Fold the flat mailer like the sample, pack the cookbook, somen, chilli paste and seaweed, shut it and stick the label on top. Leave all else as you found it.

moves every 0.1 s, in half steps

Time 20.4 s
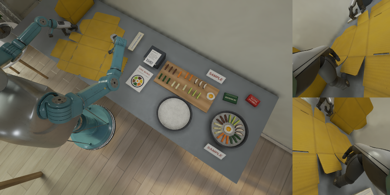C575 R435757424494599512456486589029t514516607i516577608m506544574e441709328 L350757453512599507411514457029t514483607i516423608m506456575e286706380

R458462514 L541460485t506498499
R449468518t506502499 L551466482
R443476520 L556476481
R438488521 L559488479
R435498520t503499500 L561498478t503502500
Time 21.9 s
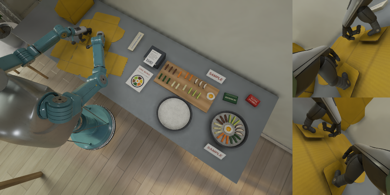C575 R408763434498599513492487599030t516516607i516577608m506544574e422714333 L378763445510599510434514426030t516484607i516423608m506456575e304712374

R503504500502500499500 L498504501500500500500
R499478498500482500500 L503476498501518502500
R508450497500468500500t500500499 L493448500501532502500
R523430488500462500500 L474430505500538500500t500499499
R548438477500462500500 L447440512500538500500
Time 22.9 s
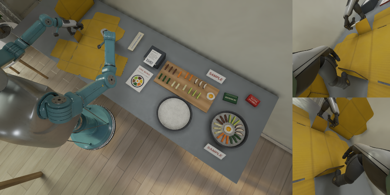C575 R421750429494599512457486589028t516517607i516577608m506544574e437708331 L364750448513599506412514455028t516483606i516423608m506456575e291706381

hold
hold
hold
R541498482500498500500 L457498512500502500500e468494504
R576498461 L415498516
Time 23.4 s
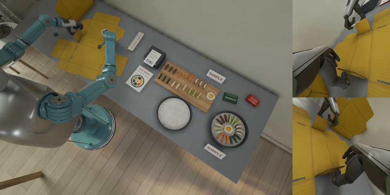C575 R423750428494599512457486589028t516517607i516577608m506544574e438708330 L362750449513599506412514455028t516483606i516423608m506456575e289705381

R564502432500498500500 L405502486500502500500
R525506409 L426508443500502500500
R494510395 L441510414
R480512393 L450512403
R473514393 L455514399
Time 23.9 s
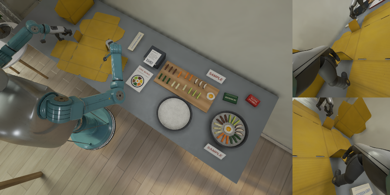C575 R430751405494599513456486589028t516517607i516577608m506544574e449716308 L343751434513599507411514456028t516483606i516423608m506456575e265711371

R471512394 L456514401
R471512394 L456512401
R473514396 L458514399
R472524399 L460522403
R474534405 L463534410
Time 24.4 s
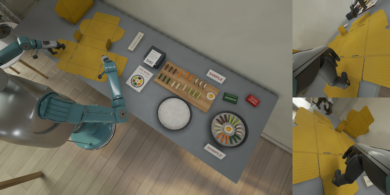C575 R423755377494599513456486589028t516517607i516577608m506544574e454719281 L332755408513599507412514456028t516483606i516423608m506456575e245711354

R478544427 L472544431
R485548454 L483548453
R493542478 L492542476
R497532492 L497532492
R499516498 L500518500
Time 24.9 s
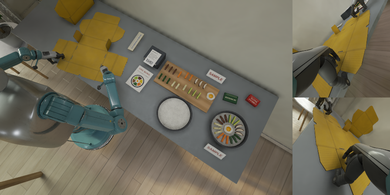C575 R420766366494599513456486589028t516517607i516577608m506544574e452719270 L327766397513599506411514456028t516483606i516423608m506456575e240711346

R500506500
Lt501501500
hold
Rt499500500
R495502504 L506502498
R488502507 L514500495
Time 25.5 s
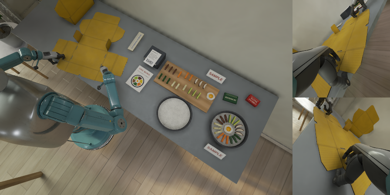C575 R419766366494599512456486589028t516517606i516577608m506544574e452720270 L328766397513599506411514456028t516483606i516423608m506456575e240711346

R485498506 L516498495
R490492503 L510492497t501501500
R491486502 L509486498
R494480502t504501500 L508480497t503499500
R492476503 L508476497
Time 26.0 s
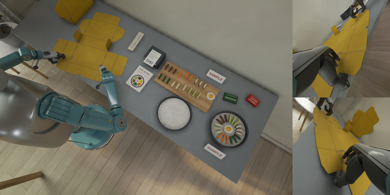C575 R418763366494599512456487589030t513516607i516577608m506544574e451720271 L329764396512599506411514456030t514485607i516423608m506456575e241712346

R488474504t505501499 L510472497
R484468505t505502499 L516466495t504498499
R478460507 L522460493
R468458511t506502499 L532458489t505497498
R461458514t506502499 L539458486t506497498
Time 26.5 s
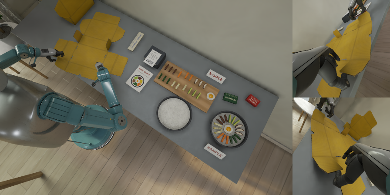C575 R414754368495599512456487589029t514516607i516577608m506544574e452720274 L333754395512599507411514456029t514484607i516423608m506456575e241711348

R450464517t507502499 L550464483
R444474519t506502499 L556474481
R440486520 L562486479
R435496520t504499500 L563496478
R438508521501504502500 L560510480500496500500t501502501
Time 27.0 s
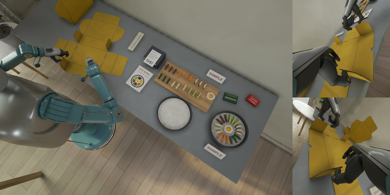C575 R400747373494599512456486589025t519520605i516577608m506544574e445725284 L347747390513599506411514456025t519480605i516423608m506456575e252718352

R444524519500508500500t501497501 L554524482500490500500t500503501
R455536516500516500500t499495501 L545536487500484500500t499504501
R463538517501524502500t498496501 L540538490502478499500t498503501
R472538513501528502500t498497501 L531538495502472499500t498502501
R483540510502532499500t498498500 L522540496502468499500t498502500
